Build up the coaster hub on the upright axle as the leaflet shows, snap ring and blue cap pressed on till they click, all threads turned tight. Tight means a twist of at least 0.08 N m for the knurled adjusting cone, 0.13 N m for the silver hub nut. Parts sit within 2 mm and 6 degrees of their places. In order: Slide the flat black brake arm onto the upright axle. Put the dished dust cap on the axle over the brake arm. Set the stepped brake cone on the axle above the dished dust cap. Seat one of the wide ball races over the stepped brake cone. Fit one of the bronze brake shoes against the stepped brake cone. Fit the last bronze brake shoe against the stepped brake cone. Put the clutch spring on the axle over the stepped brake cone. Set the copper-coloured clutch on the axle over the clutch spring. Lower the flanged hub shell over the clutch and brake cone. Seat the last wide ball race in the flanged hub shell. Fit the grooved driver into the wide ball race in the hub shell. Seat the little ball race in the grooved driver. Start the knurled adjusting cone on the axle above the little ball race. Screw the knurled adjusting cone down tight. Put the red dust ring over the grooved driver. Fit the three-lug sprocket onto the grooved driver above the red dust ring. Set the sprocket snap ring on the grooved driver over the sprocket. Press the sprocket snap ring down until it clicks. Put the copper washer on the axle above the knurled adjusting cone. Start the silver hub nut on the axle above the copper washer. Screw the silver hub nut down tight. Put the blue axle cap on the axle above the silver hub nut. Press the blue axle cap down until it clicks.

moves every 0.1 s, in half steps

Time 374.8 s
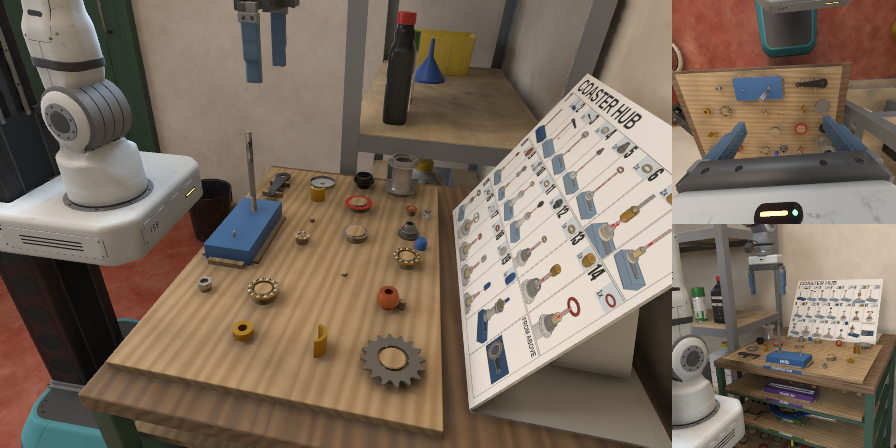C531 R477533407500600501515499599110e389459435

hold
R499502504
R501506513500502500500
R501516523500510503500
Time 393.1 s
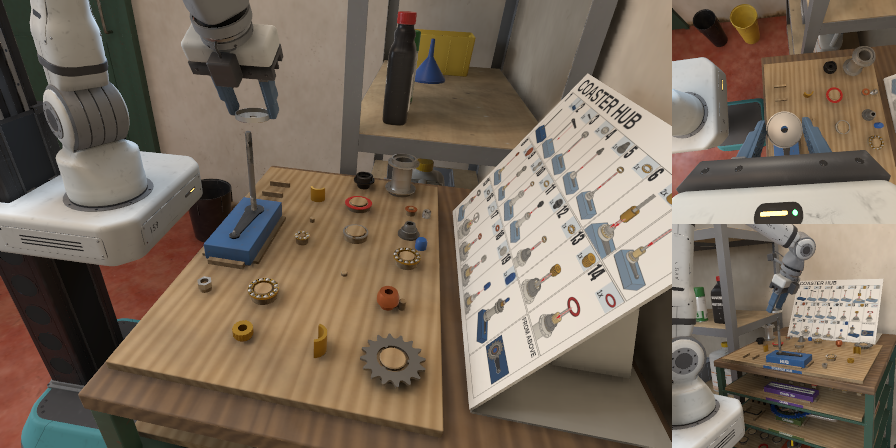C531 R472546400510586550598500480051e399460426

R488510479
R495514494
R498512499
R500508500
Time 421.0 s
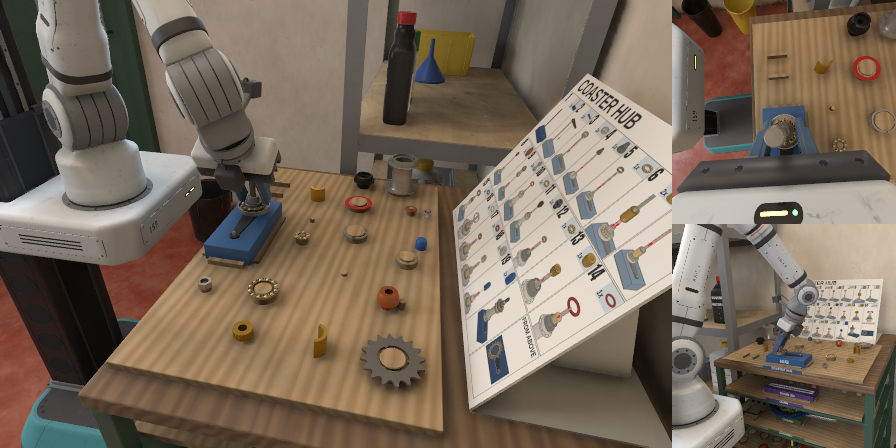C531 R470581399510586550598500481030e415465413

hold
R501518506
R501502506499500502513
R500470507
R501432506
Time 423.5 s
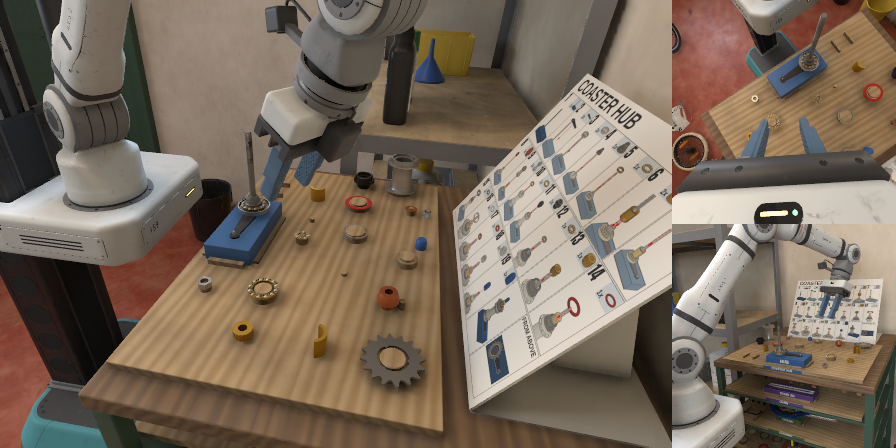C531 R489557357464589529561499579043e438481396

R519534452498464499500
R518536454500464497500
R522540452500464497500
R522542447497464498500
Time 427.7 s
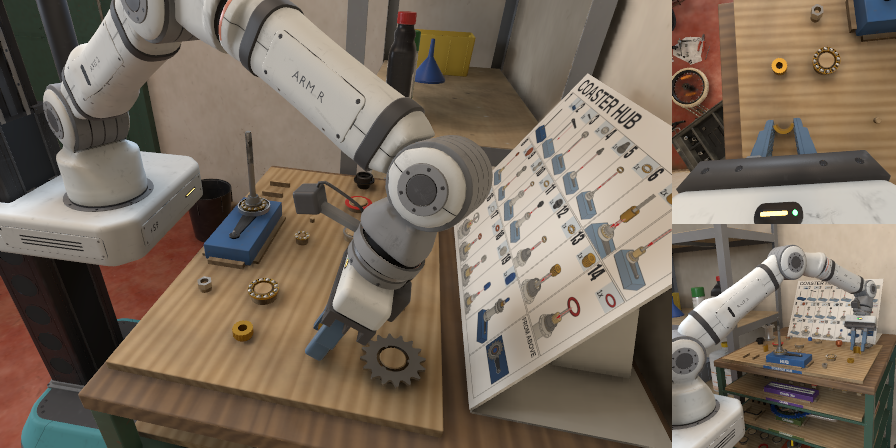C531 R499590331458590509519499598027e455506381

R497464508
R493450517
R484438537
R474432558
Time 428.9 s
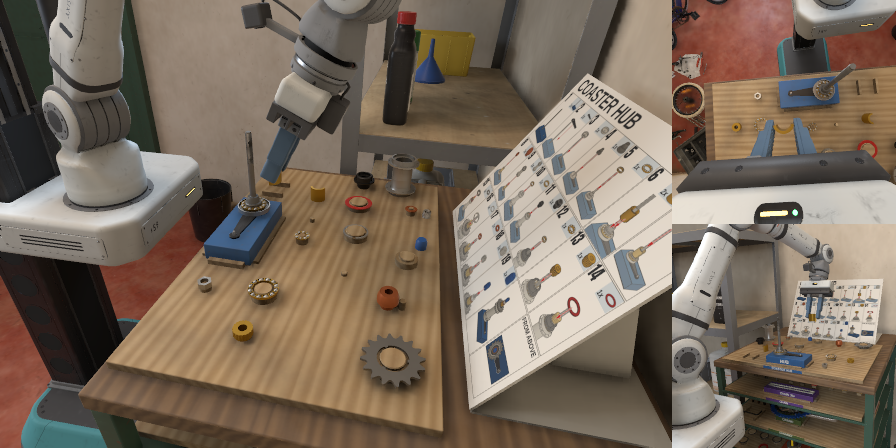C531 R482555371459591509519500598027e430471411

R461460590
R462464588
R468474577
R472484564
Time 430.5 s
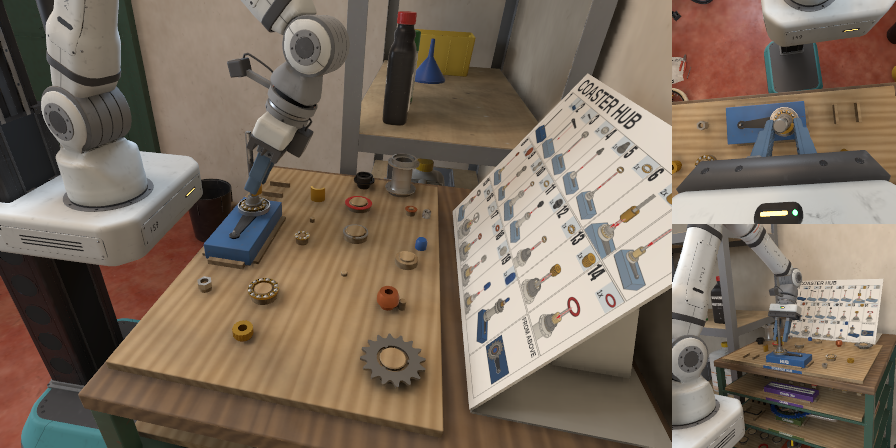C531 R471575397459590510519499598027e425467420

hold
hold
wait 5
R499502502
R499506502500502500500
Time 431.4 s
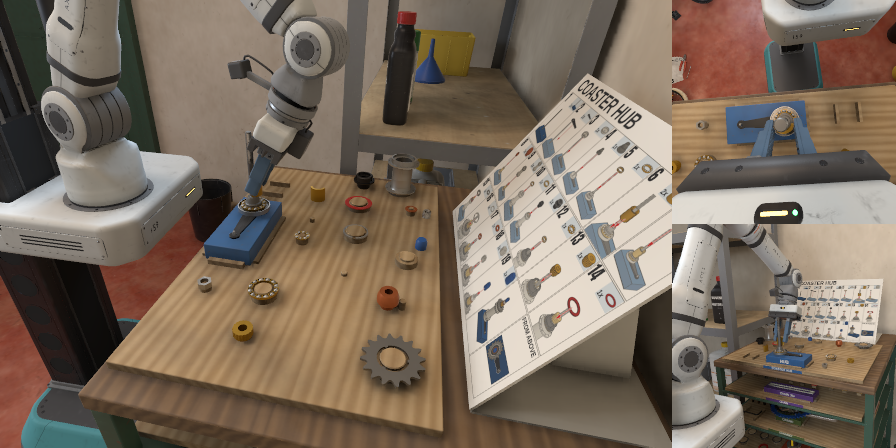C531 R471575396459591510519499598027e425467420

R499510502
R500512500
R500514500
R500512500
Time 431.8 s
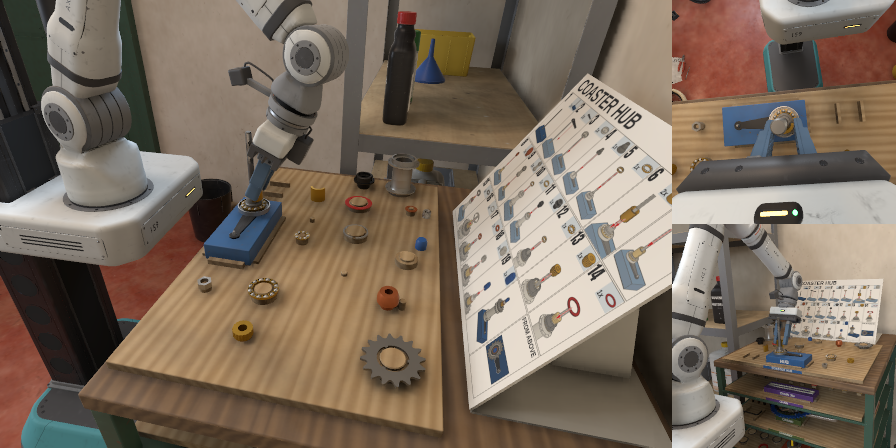C531 R471578397459590510520499598027e426468419

hold
R500502500
hold
hold
R498498499500500500510
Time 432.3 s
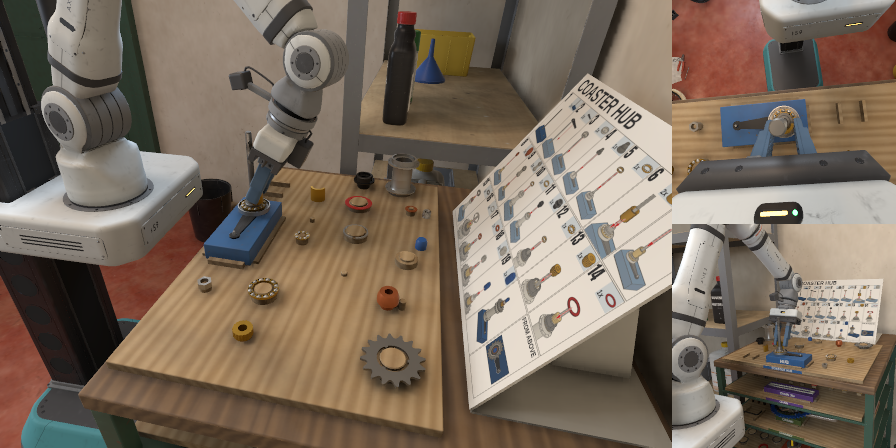C531 R471579397459590510520499598027e427468419

R498498499500500500508
R500500500
hold
R500498500
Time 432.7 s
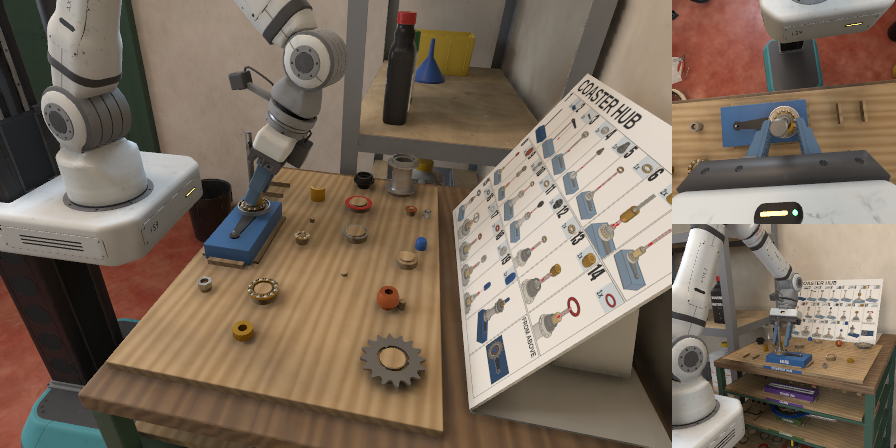C531 R471579397459590510520499598035e427468419

R499488502
R499474502500500500508
R500448500
R500426500500502500500
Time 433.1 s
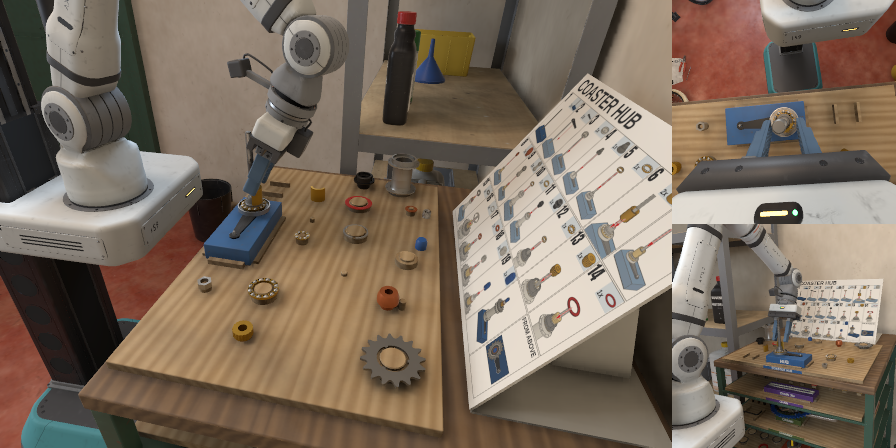C531 R471572397459590510520499598038e424466420

R499410502500504500500
R500404503500506500500
R509420509498518499500
R516446516498530499500
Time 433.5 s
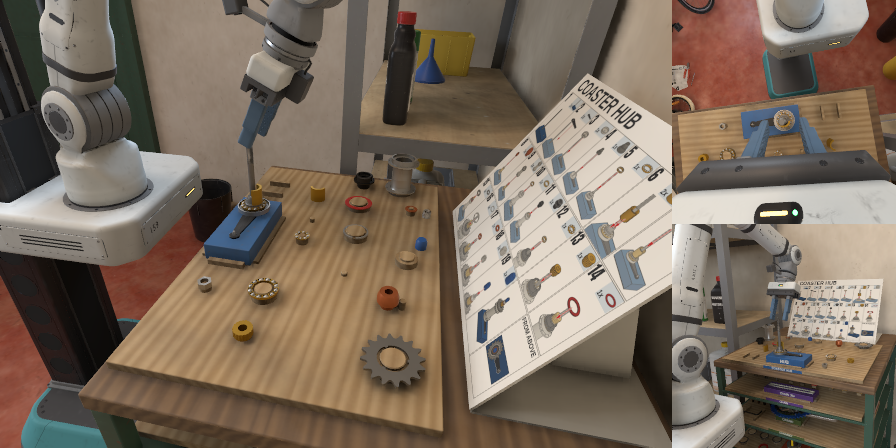C531 R472553397460591512527499596043e416463424

R521472522500536500500
R524488524501536498500
R524498524500536497500
R524504524498536499500
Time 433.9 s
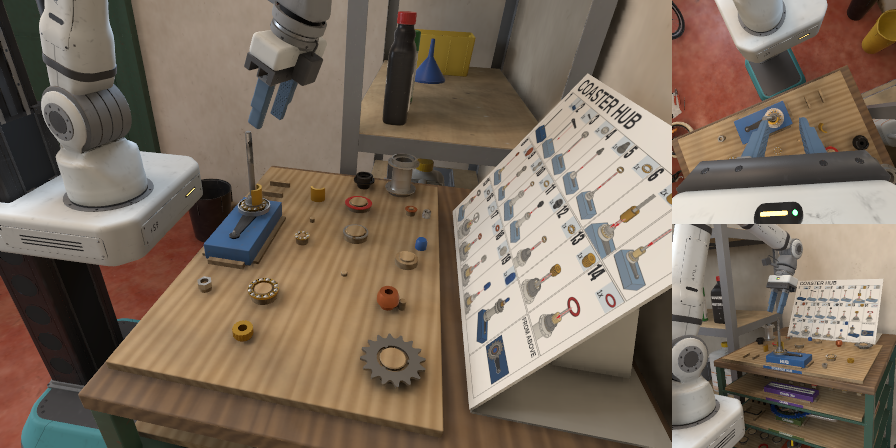C531 R477550402466591522552499585043e416463424

R523510523498536499500
R524514522500536497500
R522516520500536497500
R521518519498536499500
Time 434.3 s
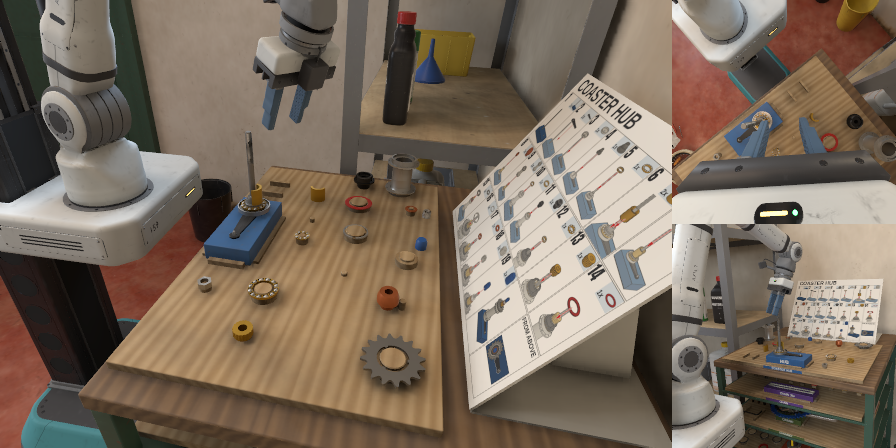C531 R482552407474592529573500568043e417464423

R519520521498536499500
R519522521498536499500
R519522518497536498500
R519522515497536498500
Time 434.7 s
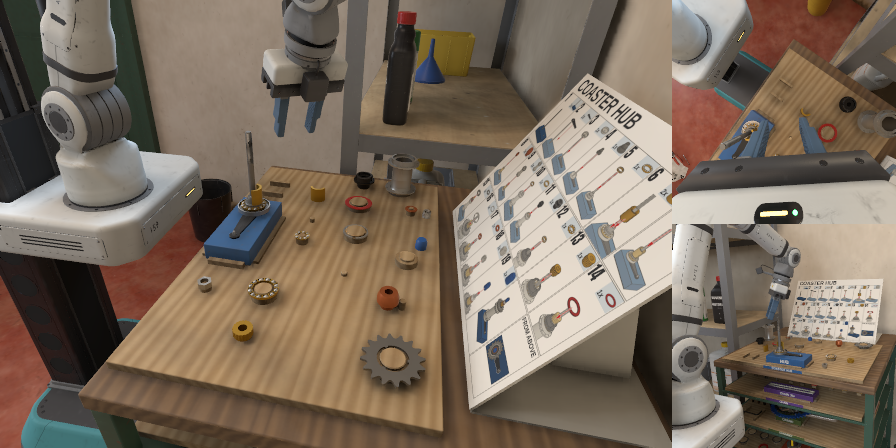C531 R486557412483593533589500545043e417464424

R517524517498536499500
R517526517498536499500
R516526516498536499500
R514526515498536499500
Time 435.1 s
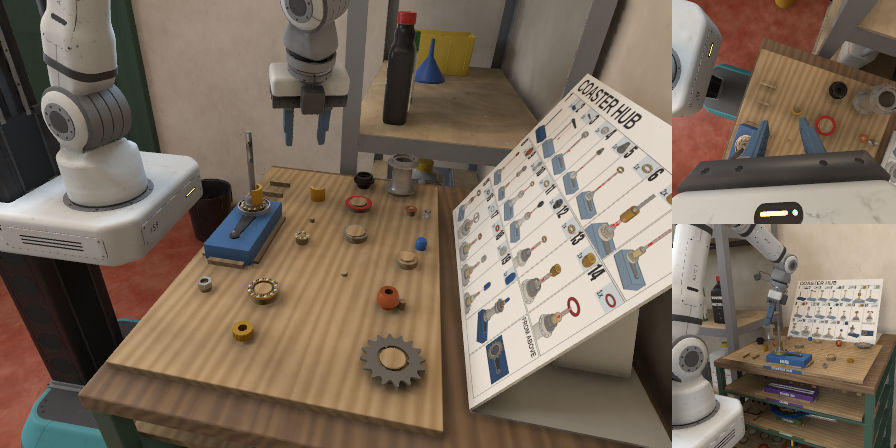C531 R490563415492593535598501519043e417464424

R514528515497536498500
R515532513496536499500
R515538513497534500500
R514546512498530499500
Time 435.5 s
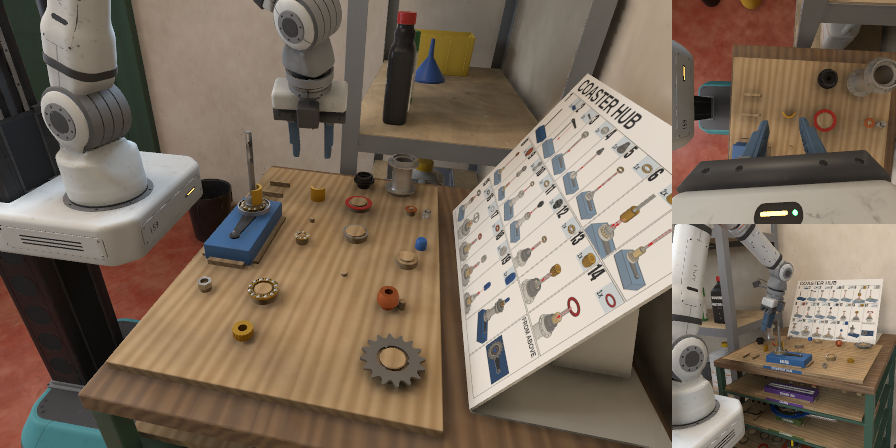C531 R493570418502594534600501492043e418464425

R512548511498522499500
R507544507500512500500
R504534505
R502522501
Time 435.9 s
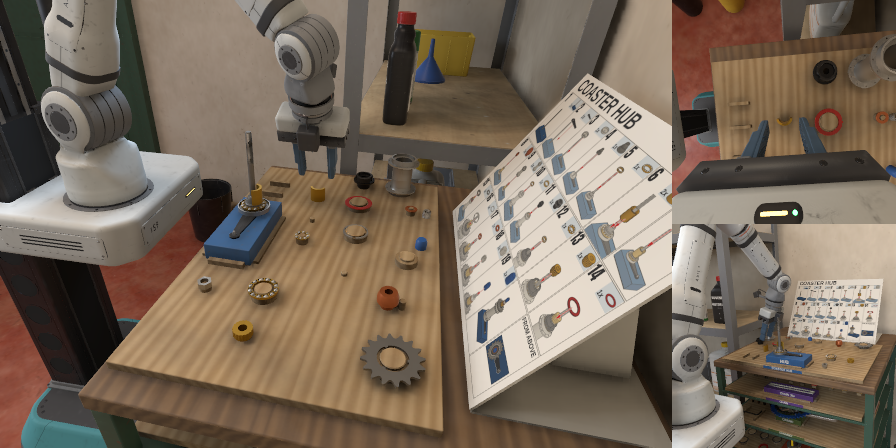C531 R495580420505594533598501481043e422465424

R498512499
R498506499
R500502500
hold
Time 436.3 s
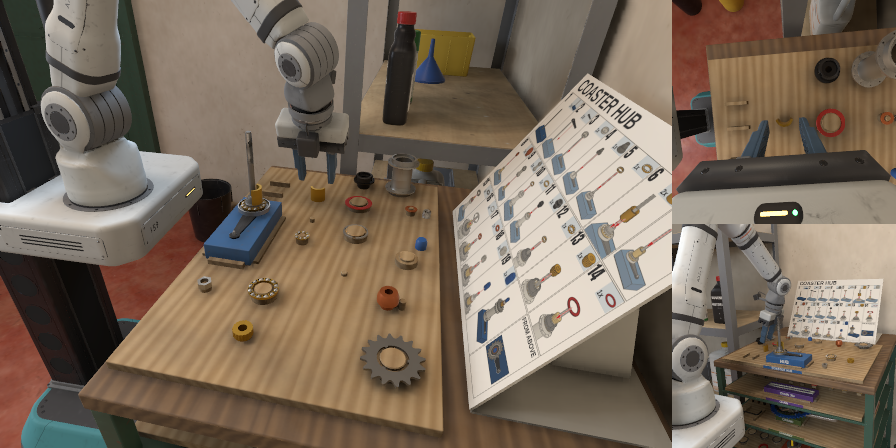C531 R495581420505594533598501482043e423466423

hold
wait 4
R500510500
R500520500500502500500
R500530500
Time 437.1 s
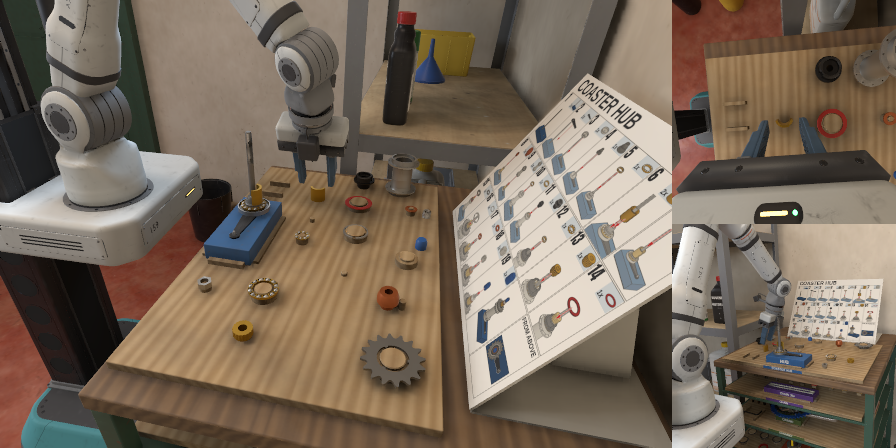C531 R495584420506594533598501481043e424466423

R500532500
R498526499
R500516500
R500508500
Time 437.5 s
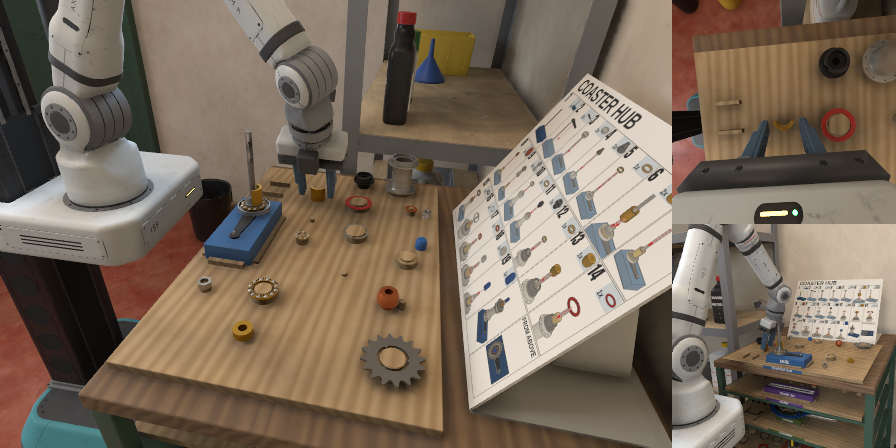C531 R495589420506594533598501481043e428468422

hold
hold
R500498500500500500480
hold
hold
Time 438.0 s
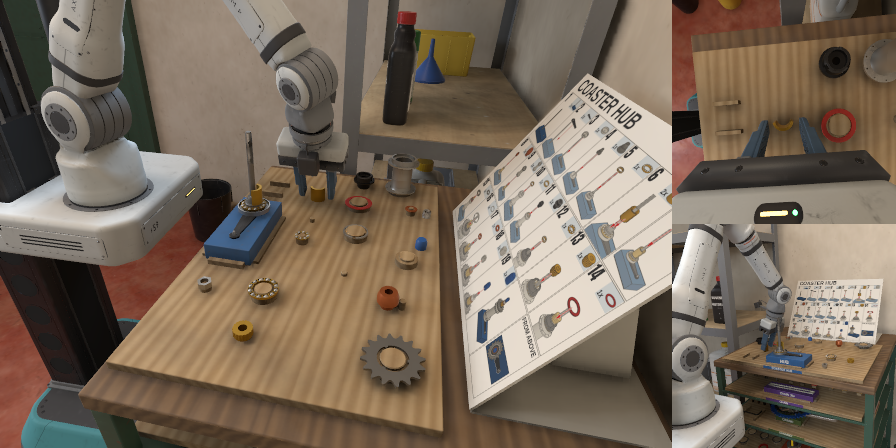C531 R495589420506594533598501481039e428468422

hold
hold
hold
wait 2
R497490500
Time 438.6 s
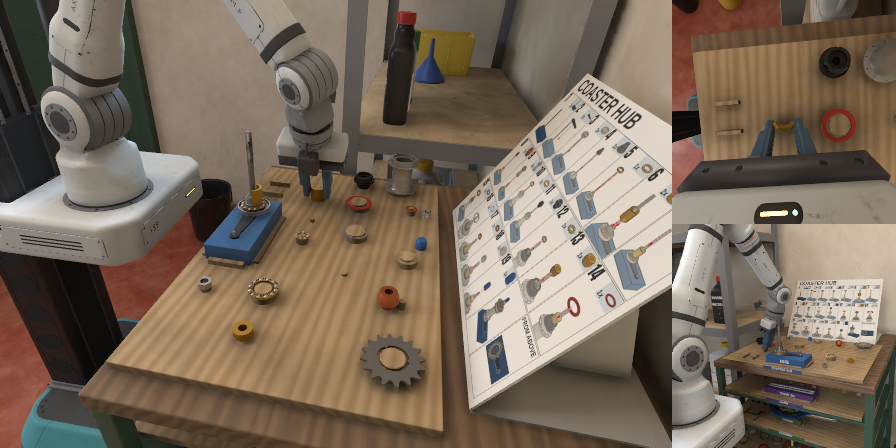C531 R495589420506594533598501481027e428468422

R497480500
R495464497500506500500
R491454491500512500500
R485452487500522500500
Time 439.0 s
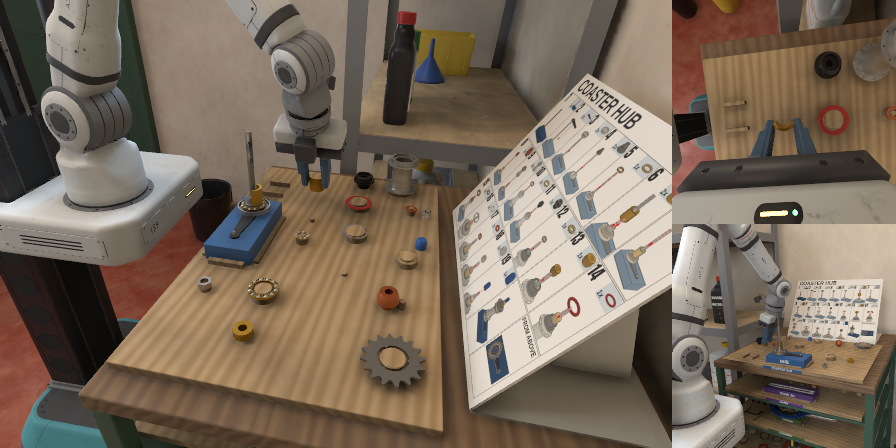C531 R494582419507594532597501476027e422465423

R482456487500530500500
R482462487500536500500
R485466487498538499500
R485470487500536500500
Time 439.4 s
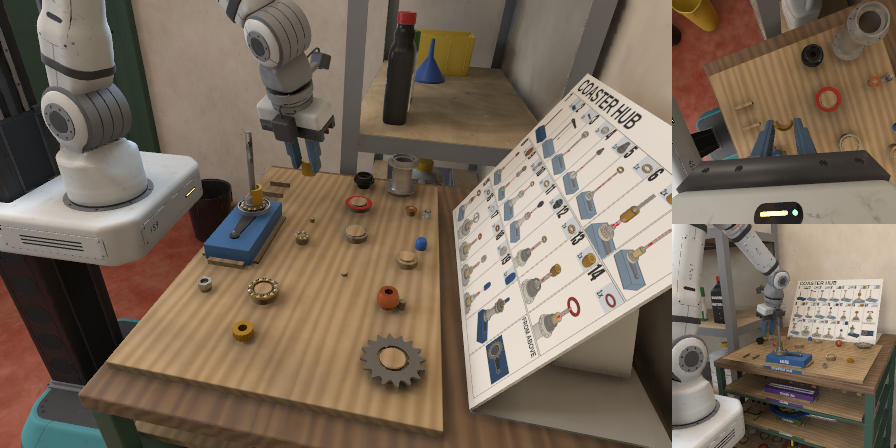C531 R490574416516594529588500452027e411462426

R485470487500536500500
R483470486500538500500
R483470486499538502500
R483470486499536502500
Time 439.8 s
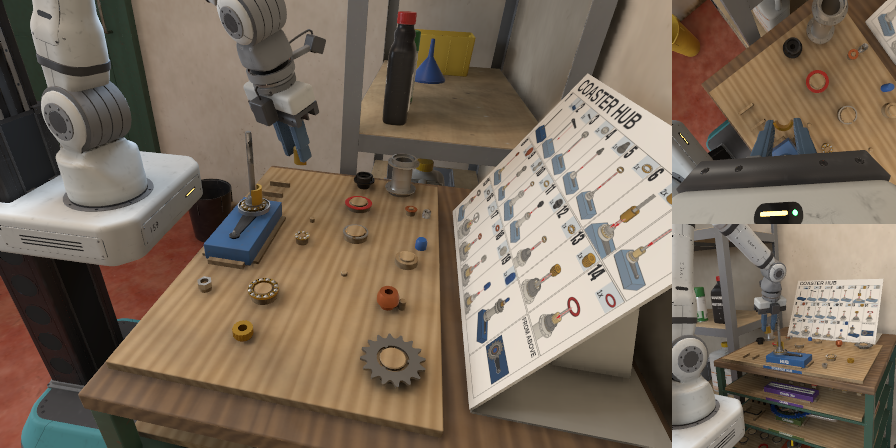C531 R486567413523594523571500429027e401460430

R483472486500536500500
R483472486500536500500
R483470486500536500500
R483472486500536500500
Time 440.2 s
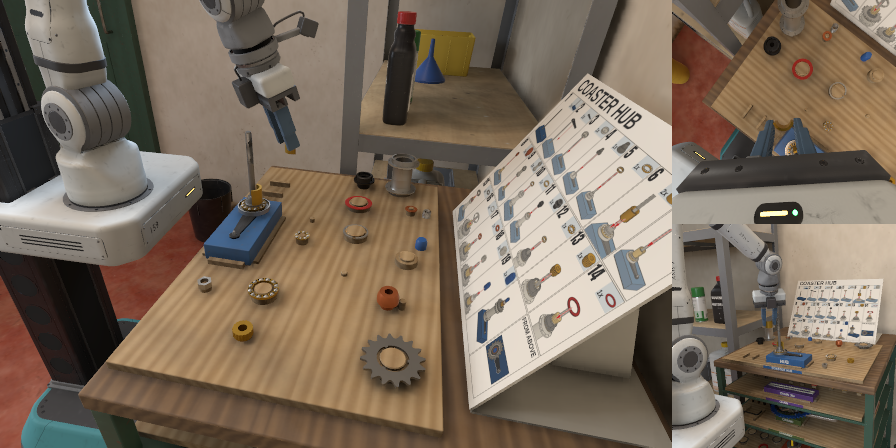C531 R483561410528595516549501413027e392459434

R481472485500538500500
R481472485500538500500
R481472485500536500500
R480474483499536502500
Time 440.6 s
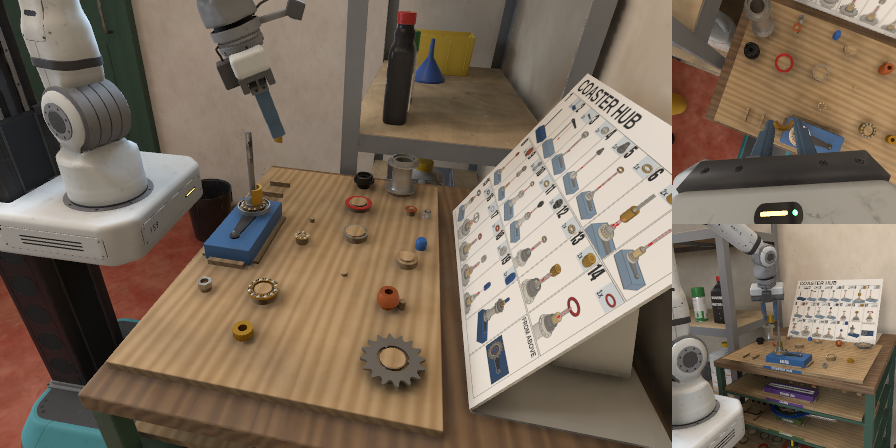C531 R479555407532594508523501403027e384459437

R480474483499538502500
R480472483500538500500
R477470481500536500500
R471470475500532500500
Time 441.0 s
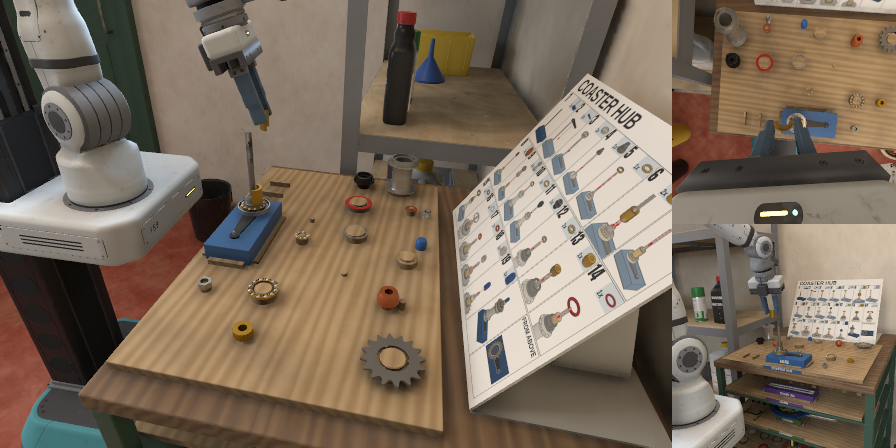C531 R474549403532595499495501400027e376460441

R468472473500526500500
R471488475500516500500
R478510480499508502500
R488542489
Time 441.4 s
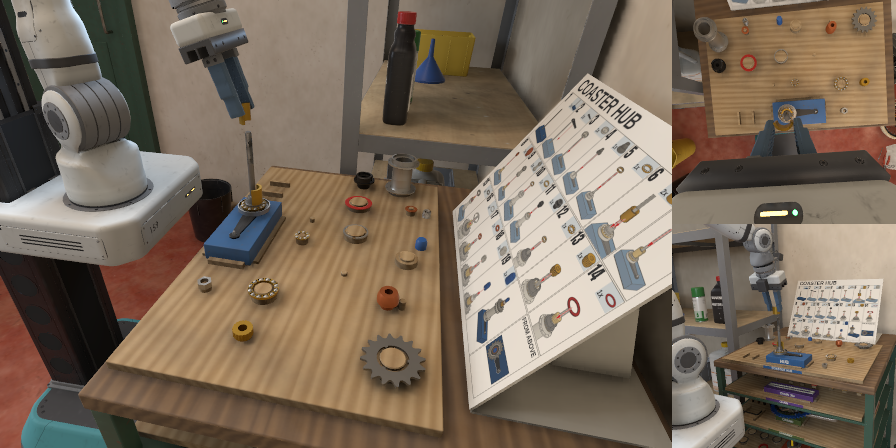C531 R468546397532595494481501402027e372461444

R497570498
R503588500
R503590500
R500576500
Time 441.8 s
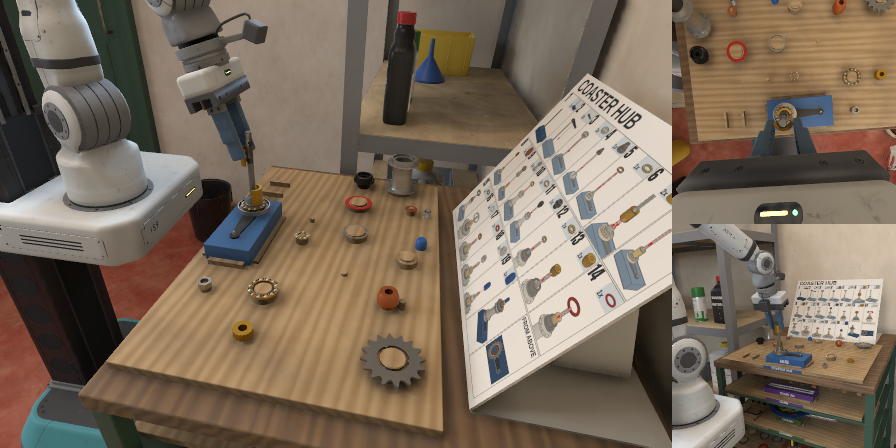C531 R468564397531595494481500402027e380459440

R499558502
R500538500
R500524500
R500512500
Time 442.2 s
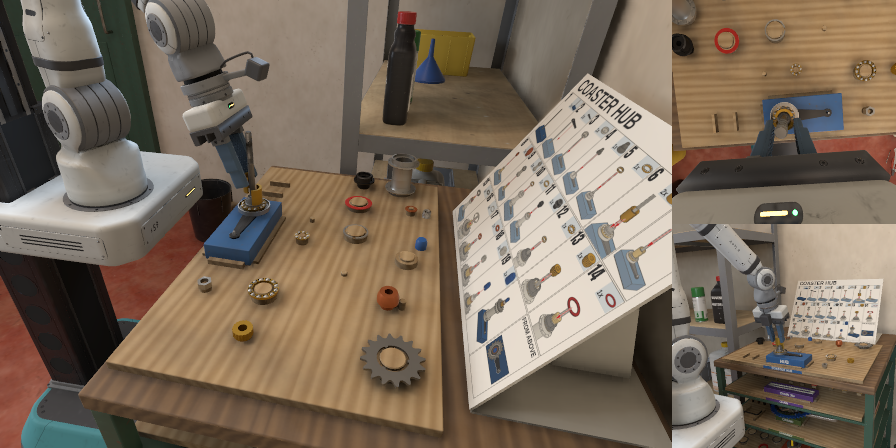C531 R468574397531595494481500402027e386459436

R500506500
hold
hold
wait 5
R500502500
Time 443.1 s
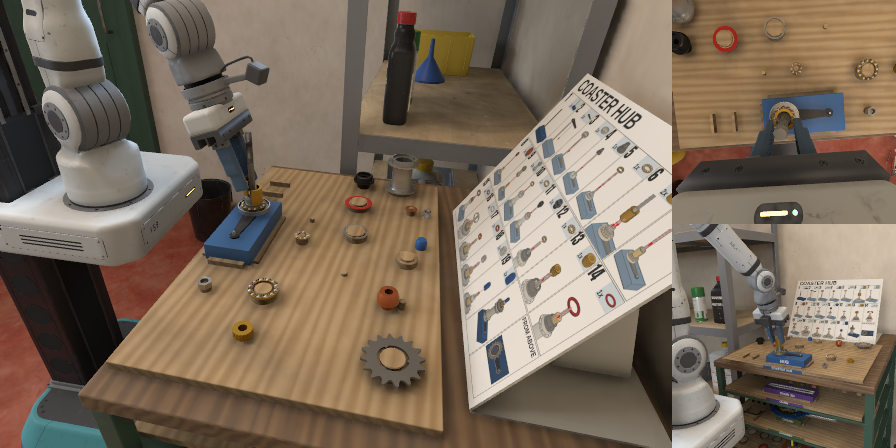C531 R468574397531595494481500402027e387459436

R500506500503498500500
R501510498
R501512498
R500512500
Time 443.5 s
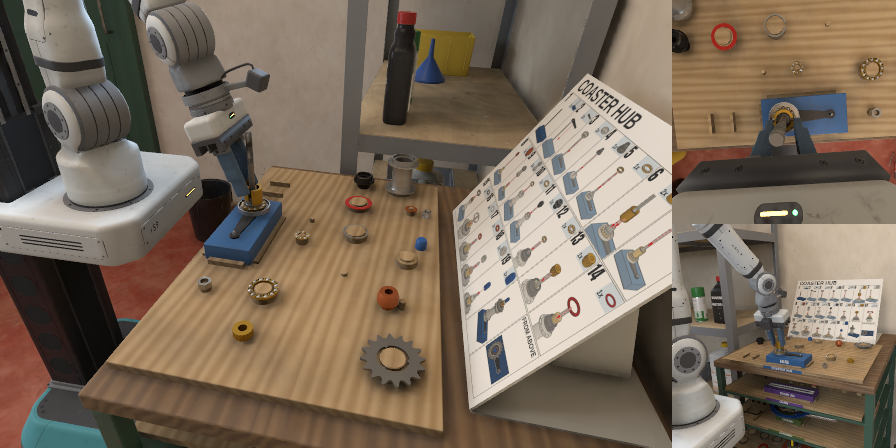C531 R468577397531595495482501402027e389459435

R499512502
hold
R500502500
hold
hold
